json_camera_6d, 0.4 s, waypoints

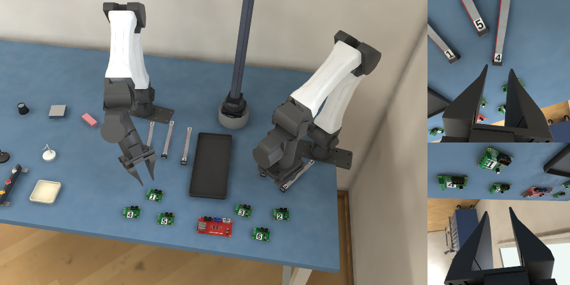R -184 101 1132, 39 89 22, 86 -44 26, 30. L 214 89 1175, 0 69 72, 66 54 -52, 31. Camera 1028, 0 -63 -77
{"right": {"position": [-0.184, 0.101, 1.132], "rotation": [-0.329, -0.089, 0.940, 0.861, -0.438, 0.260], "gripper": 0.030}, "left": {"position": [0.214, 0.089, 1.175], "rotation": [0.752, -0.477, 0.455, 0.659, 0.543, -0.520], "gripper": 0.031}}

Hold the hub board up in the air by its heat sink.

{"right": {"position": [-0.126, 0.146, 1.115], "rotation": [-0.605, 0.114, 0.788, 0.557, -0.646, 0.522], "gripper": 0.030}, "left": {"position": [0.214, 0.089, 1.175], "rotation": [0.752, -0.476, 0.455, 0.659, 0.543, -0.520], "gripper": 0.031}}
